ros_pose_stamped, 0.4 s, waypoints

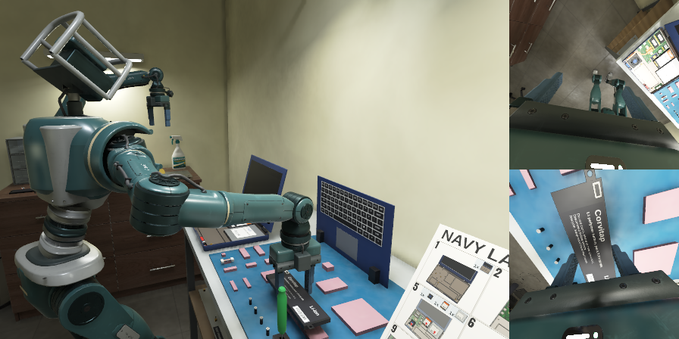R 216 -614 57, 0 -1 -100, 85 -52 1, 63. L 472 249 406, 0 0 -100, 0 -100 0, 110. Base. Camera -335 -930 490, 77 60 -21, 62 -79 -1
right_pose: {position: {x: 0.2160, y: -0.6143, z: 0.0567}, orientation: {x: 0.872, y: 0.490, z: -0.001, w: 0.004}}
right_gripper: {position: 0.0632}
left_pose: {position: {x: 0.4717, y: 0.2494, z: 0.4064}, orientation: {x: -1.000, y: -0.001, z: 0.000, w: 0.000}}
left_gripper: {position: 0.1100}
base: {forward: 0.0000, left: 0.0000, turn_left: 0.000}

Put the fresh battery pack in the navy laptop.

right_pose: {position: {x: 0.2776, y: -0.4570, z: 0.0729}, orientation: {x: 0.870, y: 0.493, z: -0.001, w: 0.004}}
right_gripper: {position: 0.0483}
left_pose: {position: {x: 0.4717, y: 0.2496, z: 0.4062}, orientation: {x: -1.000, y: -0.001, z: 0.000, w: 0.000}}
base: {forward: -0.0001, left: -0.0001, turn_left: 0.000}
